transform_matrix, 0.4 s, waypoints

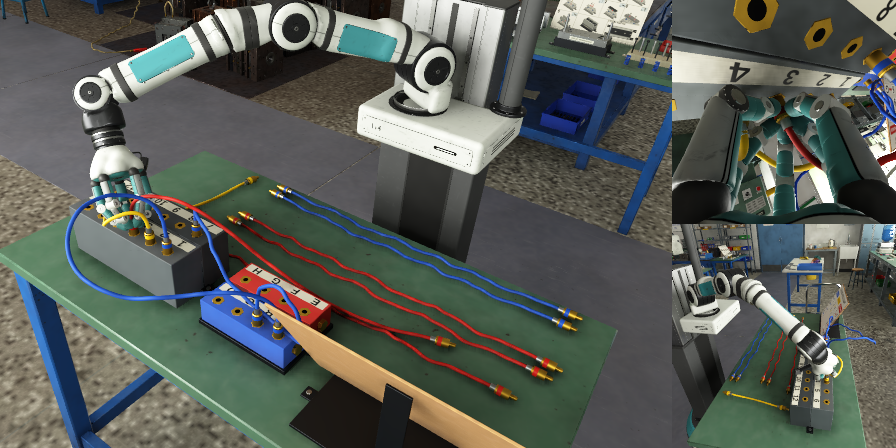R 737 -259 137, 25 54 -80, 42 68 60, 10, tips 0 -19 143, 15 -5 146, 8 8 145, -4 8 144, -12 0 145. Base. Camera 1290 560 798, -69 -44 -57, -57 82 6
matrix: -0.870 0.424 0.252 0.737 0.490 0.682 0.543 -0.259 0.059 0.596 -0.801 0.137; gripper: 0.010; thumb: 0.000 -0.019 0.143; index: 0.015 -0.005 0.146; middle: 0.008 0.008 0.145; ring: -0.004 0.008 0.144; little: -0.012 0.000 0.145
base: 0.000 0.000 0.000

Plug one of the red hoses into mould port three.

matrix: -0.864 0.439 0.247 0.736 0.497 0.666 0.556 -0.258 0.080 0.603 -0.794 0.133; gripper: 0.019; thumb: 0.000 0.002 0.130; index: -0.023 0.007 0.113; middle: -0.015 -0.020 0.114; ring: 0.016 -0.021 0.114; little: 0.025 0.007 0.112
